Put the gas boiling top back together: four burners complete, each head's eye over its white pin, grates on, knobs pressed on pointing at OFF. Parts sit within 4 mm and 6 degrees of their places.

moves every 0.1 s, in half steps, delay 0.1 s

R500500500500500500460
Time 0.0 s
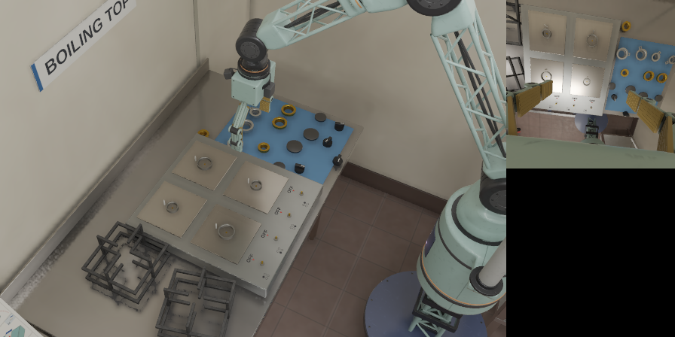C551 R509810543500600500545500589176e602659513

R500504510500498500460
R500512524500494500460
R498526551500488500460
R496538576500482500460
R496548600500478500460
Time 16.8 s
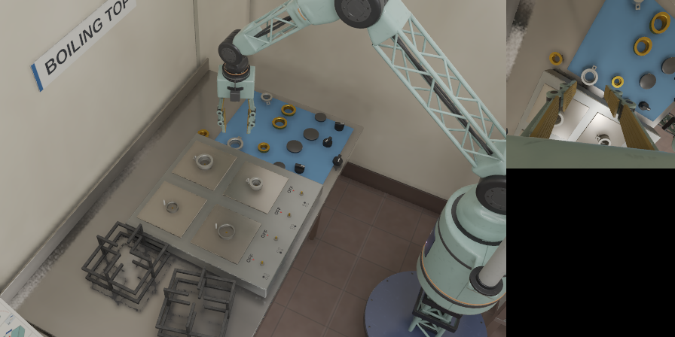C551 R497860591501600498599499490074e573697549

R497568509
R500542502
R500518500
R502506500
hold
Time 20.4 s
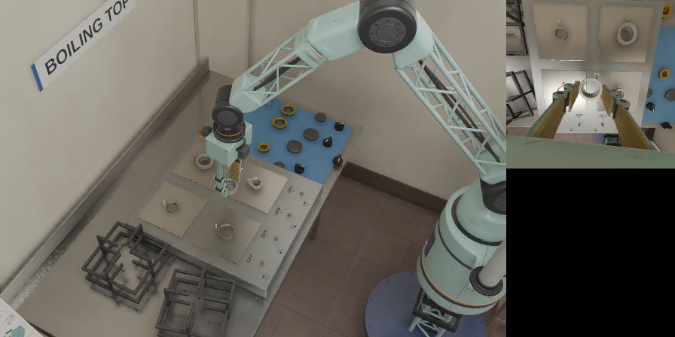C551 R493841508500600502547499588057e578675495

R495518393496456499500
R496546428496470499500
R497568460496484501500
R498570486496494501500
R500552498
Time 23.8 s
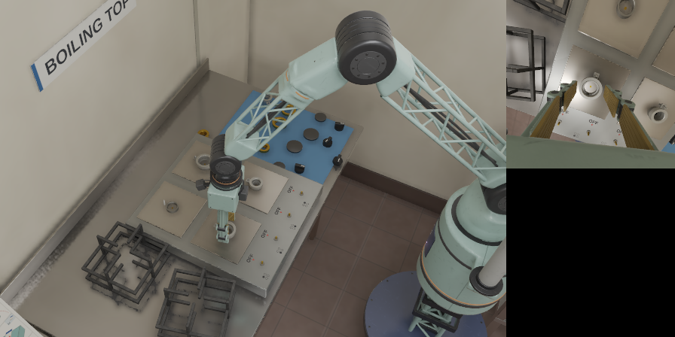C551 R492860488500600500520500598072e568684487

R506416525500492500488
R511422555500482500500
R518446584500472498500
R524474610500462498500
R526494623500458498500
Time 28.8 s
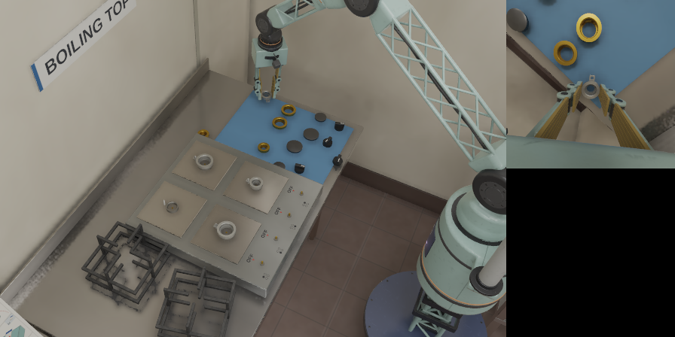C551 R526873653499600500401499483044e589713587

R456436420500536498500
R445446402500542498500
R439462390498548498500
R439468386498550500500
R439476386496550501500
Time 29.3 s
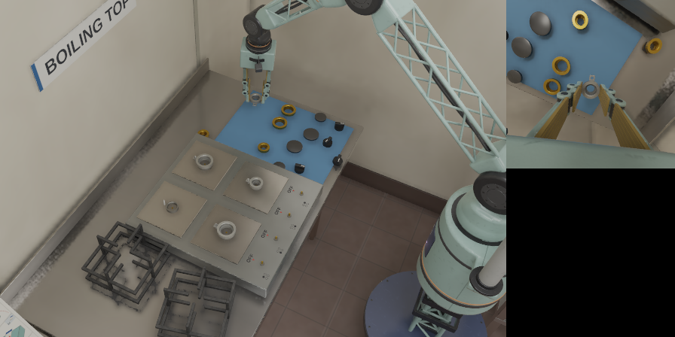C551 R512860628500600502402499521044e584701569

R437480387496548501500
R437482385496550501500
R437486385496550501500
R437486387496550501500
R437486387496550501500
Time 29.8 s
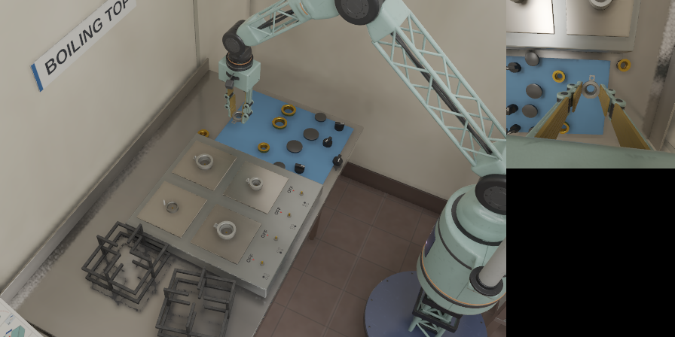C551 R496855599500600501421499562044e575697551

R435486385498550500500
R435486385498550500500
R437486385498550500500
R439486386498550502500
R437486387498552502500
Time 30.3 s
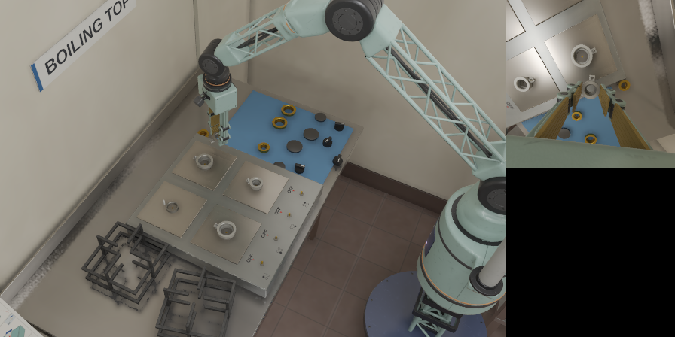C551 R480852570501600501456499590044e567696533

R437486387498552502500
R437486387496550503500
R439486384496550503500
R437484385498550502500
R437488385498550500500
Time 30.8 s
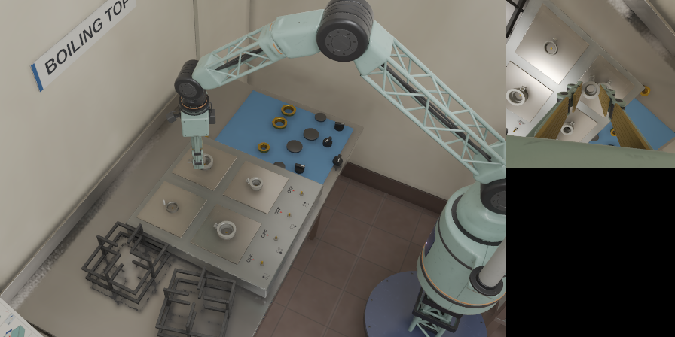C551 R464848540500600501501499600044e560698516

R437488387498550500500
R439490390498548502500
R445492402498544502500
R454500418498536502500
R469526448496524503500
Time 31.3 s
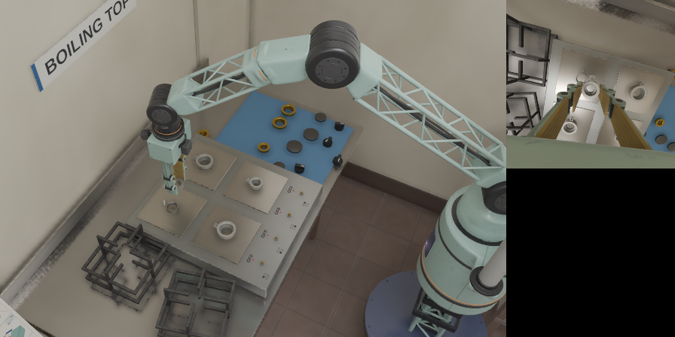C551 R449846514501600502540498592044e552705501

R486548474496512503500
R495554493
R500546500
R502524502
R500510502500500502500
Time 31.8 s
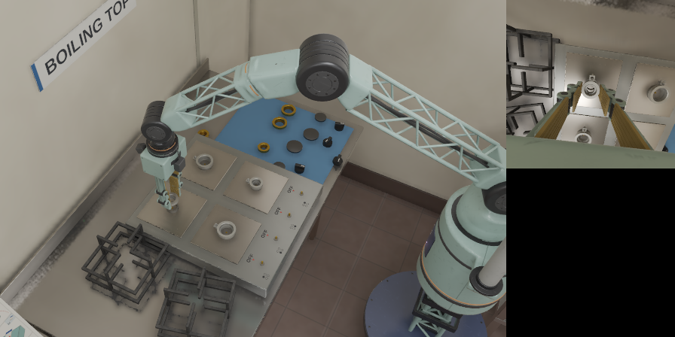C551 R447856511500600500545500589044e548711500

hold
hold
hold
R500512502
R498526502
R498532502
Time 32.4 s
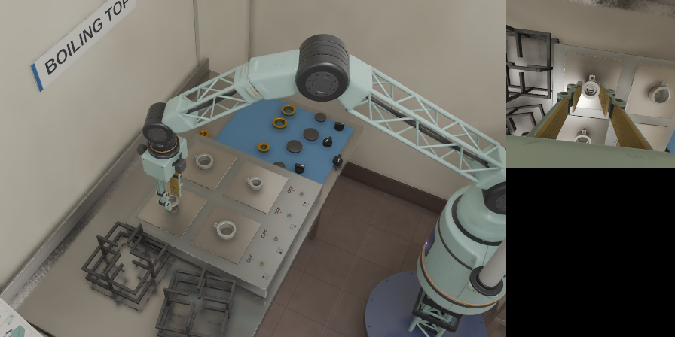C551 R447859511500600500545500589044e547712500

R500526502
R500520500
R500520500
R500514500
hold
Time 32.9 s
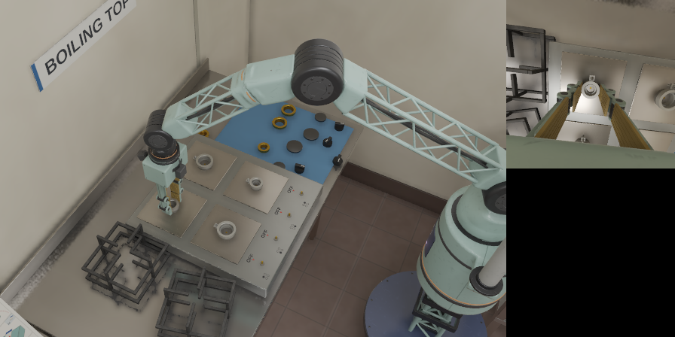C551 R447864511500600500545500589044e546715500

hold
R500502500500500500514
hold
hold
hold
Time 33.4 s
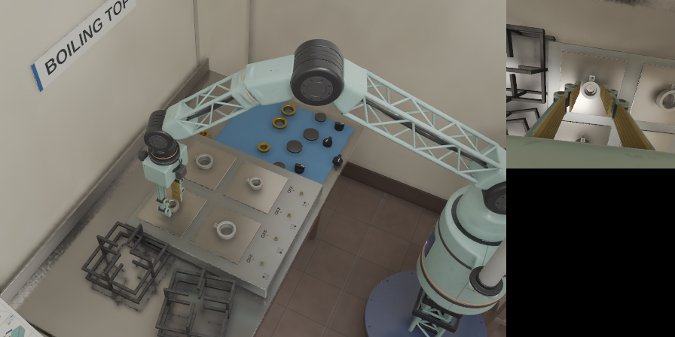C551 R447864511500600500545500589059e545715500

R500496500
R500484500
R500466500
R500446500
R505438503
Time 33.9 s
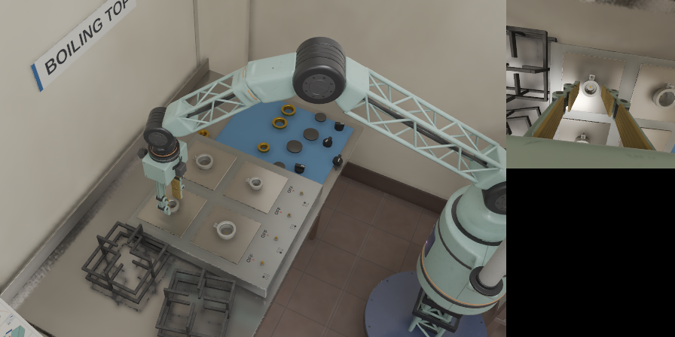C551 R447858511500600500545500589059e547712500

R519450519
R537468539
R559486561
R576498579
R586506589
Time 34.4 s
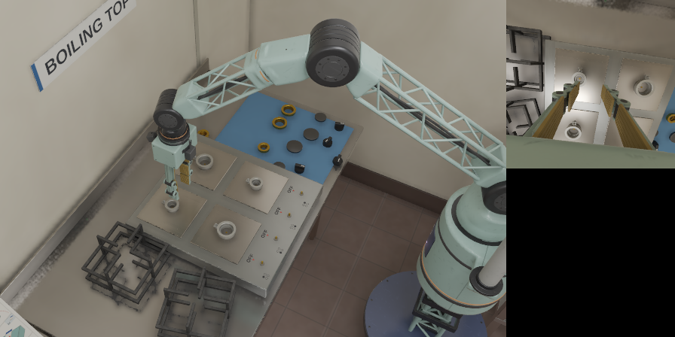C551 R458851522499600500545500589058e556701507

R588510591
R590510591
R590510593
R588512593
R588512593
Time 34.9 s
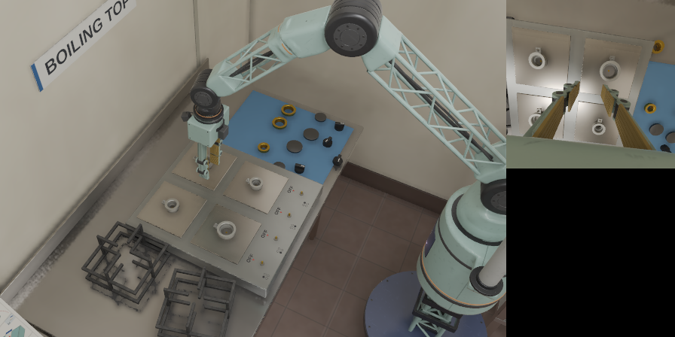C551 R481854546498600499545501589058e567691521

R590510593
R590510593
R588510593
R588512591
R590512591
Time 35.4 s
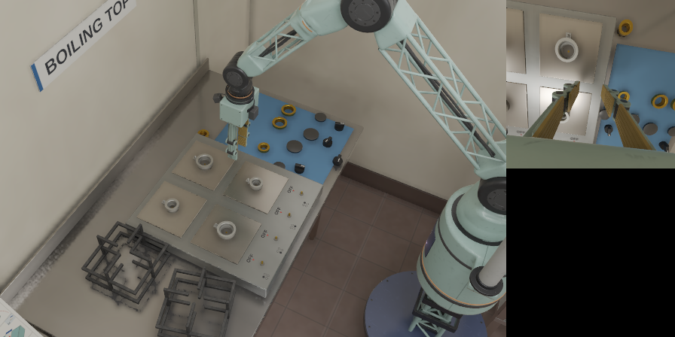C551 R504857569499600499545501589058e578686536

R588512591
R579518584
R566526570
R544540544
R524550522
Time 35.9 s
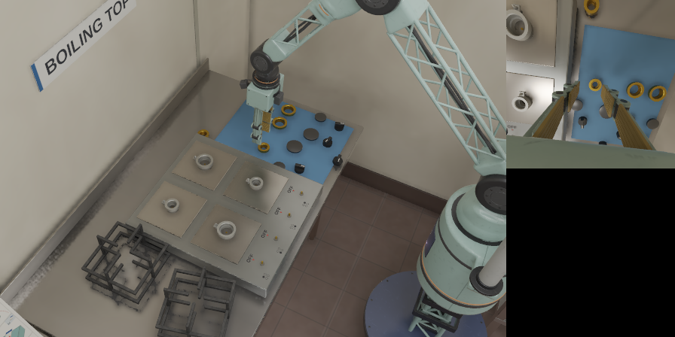C551 R522862588499600499545502589058e585686550

R505550507
R500540502
R498524498
hold
hold
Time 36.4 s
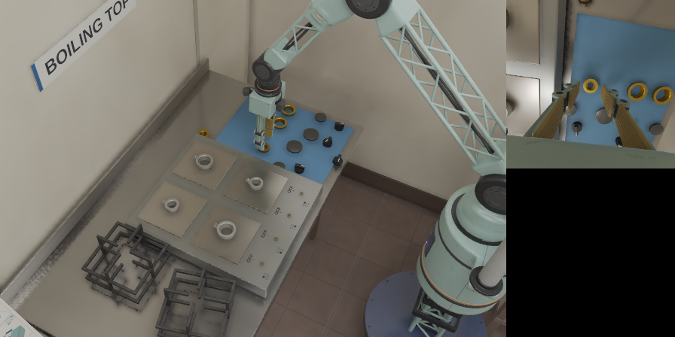C551 R523871589500600500545500589058e581691552

R500500500
hold
hold
R502516500
R502532500
R500542500
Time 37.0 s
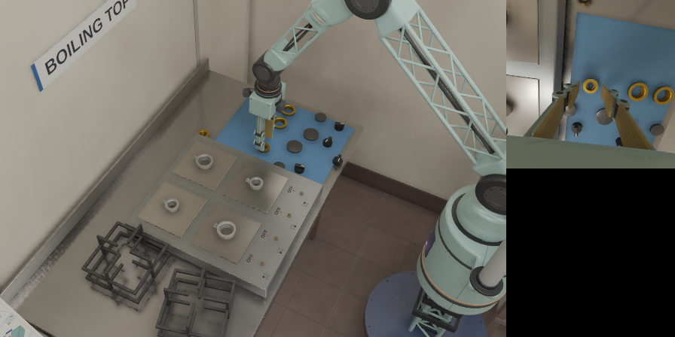C551 R523874589500600500545500589058e580693553

R500538500500502500473
R500522500
hold
hold
hold
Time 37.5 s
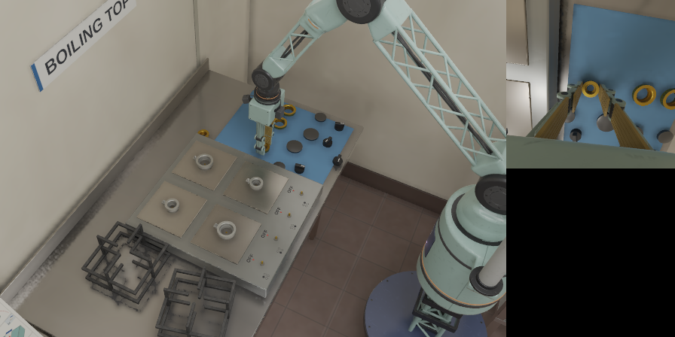C551 R523879589500600500546500589042e578696554

hold
R500496500
R500484500
R500466498
R498438490
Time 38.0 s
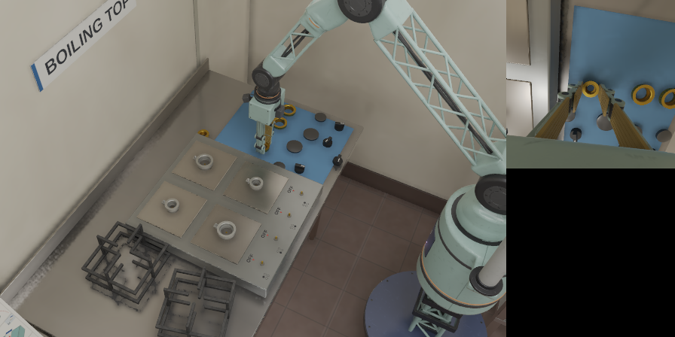C551 R523876589500600500546500589042e579694553

R497418480
R495406456
R491410435
R487424411
R485438395
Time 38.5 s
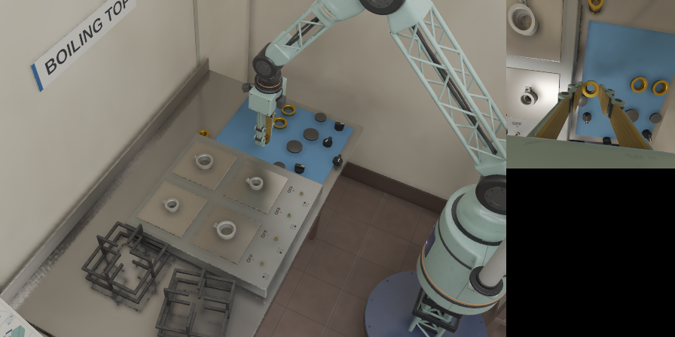C551 R521855576499600501546499589042e587679540

R483456385
R483466383
R483476381
R485480383
R485490397
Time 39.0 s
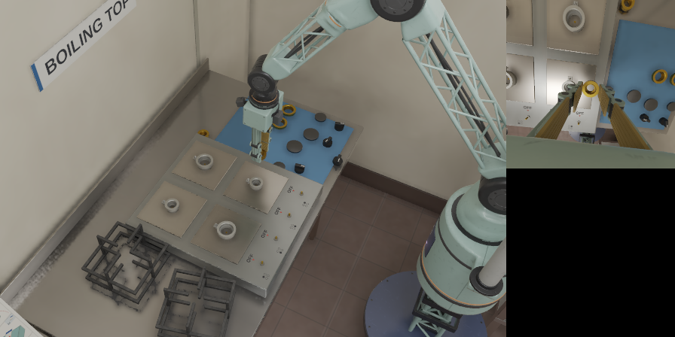C551 R517846547500600502546498589042e588671520

R489504419
R492526451
R496542476
R499546492
R500540498
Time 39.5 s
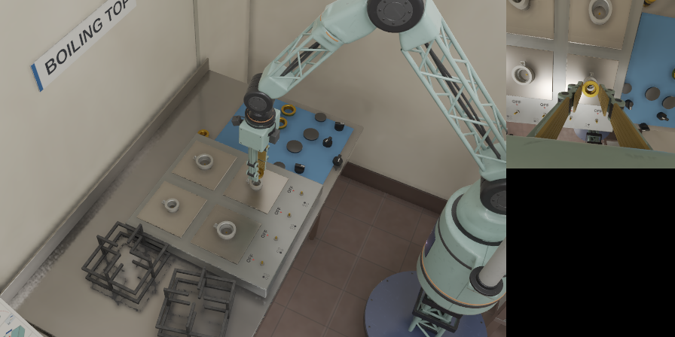C551 R515852535501600500546500589042e584673515

R502524500
hold
R500500500
hold
hold
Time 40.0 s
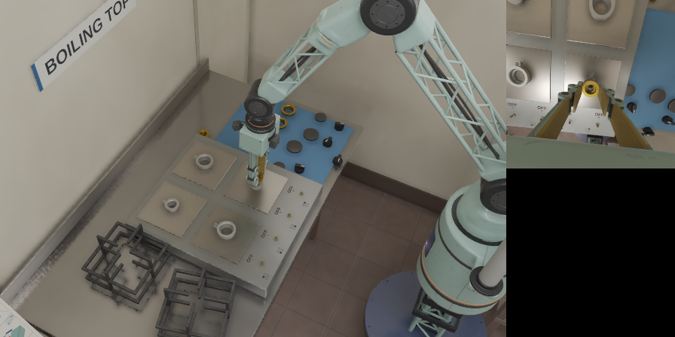C551 R515855535500600500546500589042e582675516

hold
R500510500
R500522500
R500526500
R502522500
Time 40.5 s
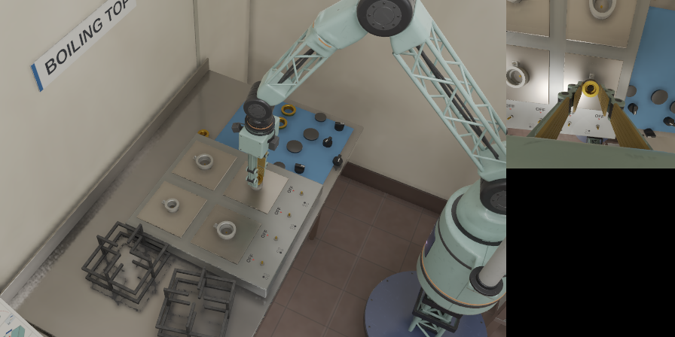C551 R516859535501600500546500589042e580677516

R500512500500500502500
hold
R500500500
hold
R500500500500500500514
hold
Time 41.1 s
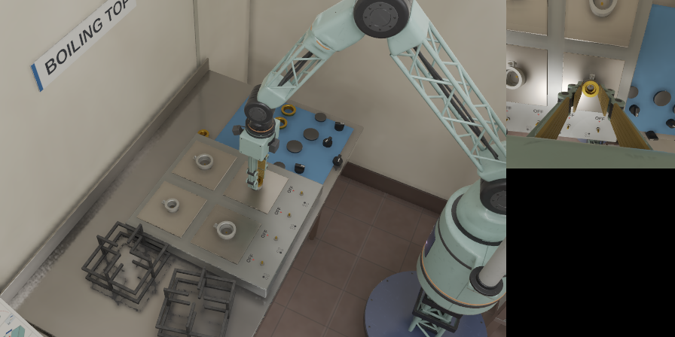C551 R516860535500600500546500589042e579678517

hold
hold
hold
hold
R500498500
R500484500
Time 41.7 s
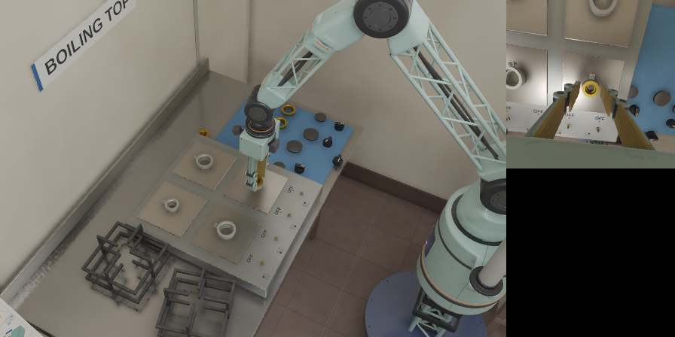C551 R516860535500600500546500589056e579678517

R500466502
R503444508500498500500
R505434519500494500516
R514442548500488498500
R521462578500482498500
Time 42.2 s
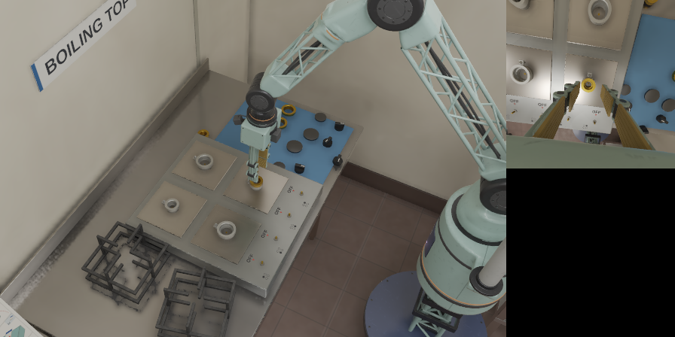C551 R517847539499600500542500591057e587670517

R528484607500478498500
R532494618500474500500
R534498622500472500500
R535500624502470500500
R533500624504472499500
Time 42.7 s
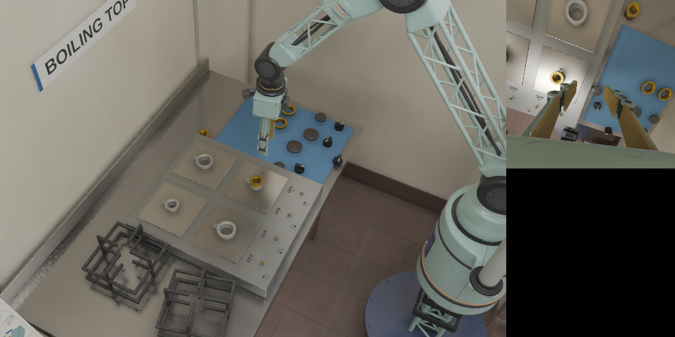C551 R525845568499600498520502598072e594671534

R533502624504472499500
R534506622504472499500
R533510624504472499500
R532520622504472499500
R532532618504472499500
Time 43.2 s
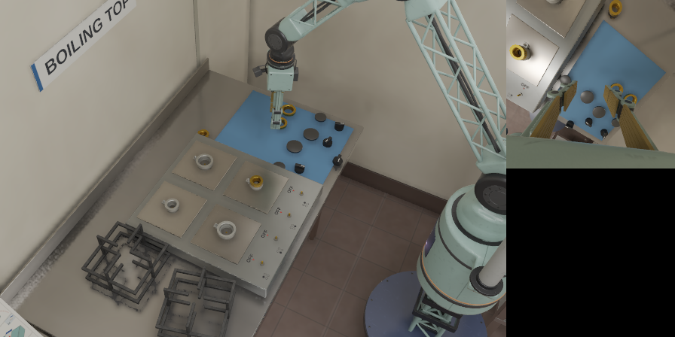C551 R533847600499600498494502600072e598676552

R530550611504476499500
R526570597506478499500
R518586570506484499500
R511588541
R505572515504496501500
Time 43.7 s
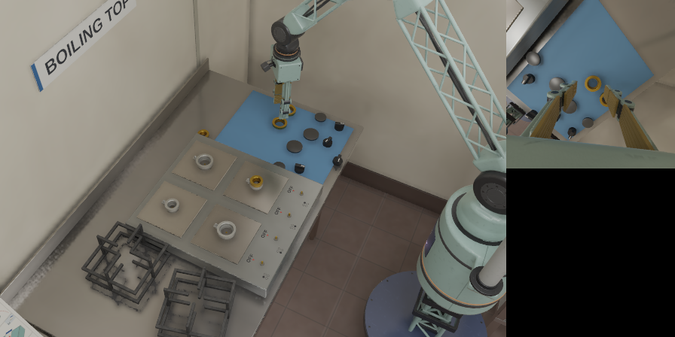C551 R539864621500600498478502598072e596690569

R501550504504498501500
R500524498
R498512498
hold
hold
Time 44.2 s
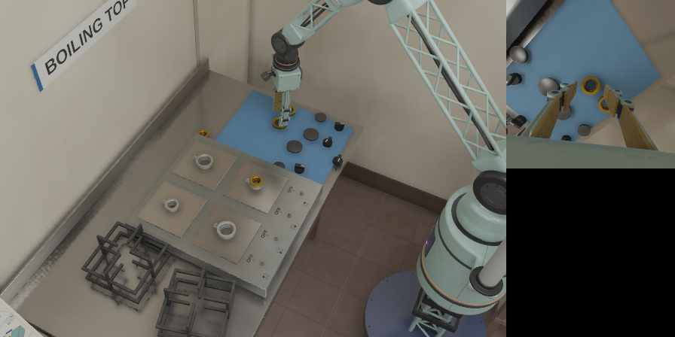C551 R539871621500600500477500597072e593694571

R500516502
R502532502
R502546500
R502542498500500500475
R500524500
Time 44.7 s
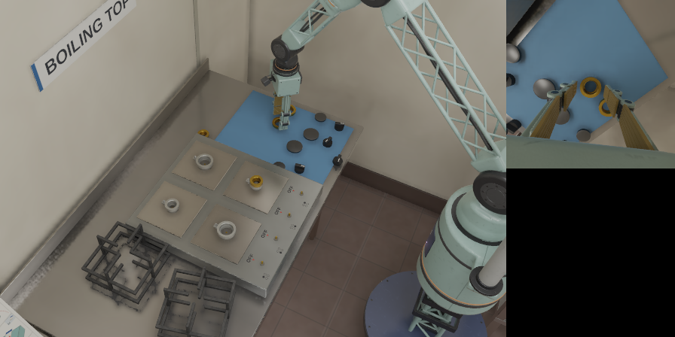C551 R539878621500600500477500597072e591698574

hold
hold
hold
hold
R500498500
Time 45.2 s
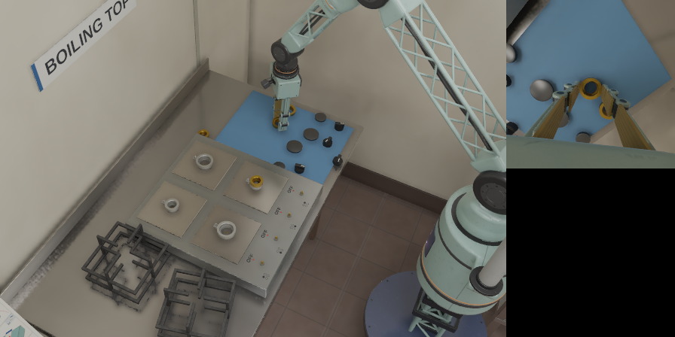C551 R539879621500600500477500597056e590699574

R498484498
R495464495
R481440483
R462426468
R440426445
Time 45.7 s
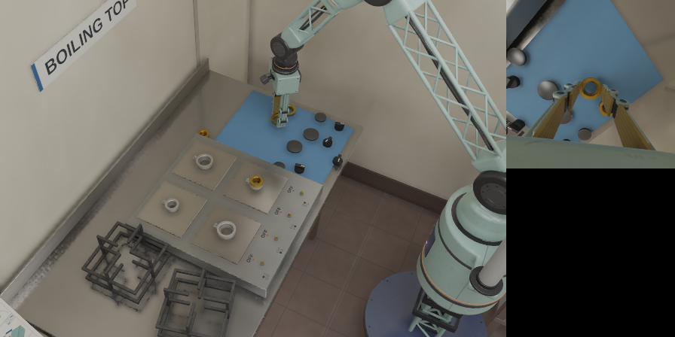C551 R536869618499600500477500597056e592693569

R426432431500500498500
R416444422
R412452419
R409458418
R409464416
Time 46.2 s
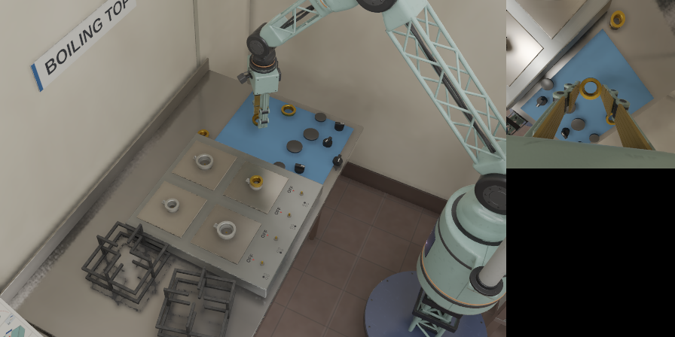C551 R514854598501600501477499597056e584687552

R411466415
R409468416
R409470416
R407470416
R407474414
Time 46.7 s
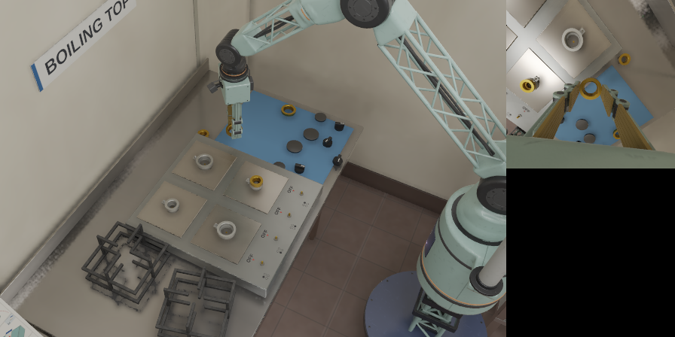C551 R491846577501600501477500597056e575689537

R409480416
R416494422
R428510433
R452534457
R476552478
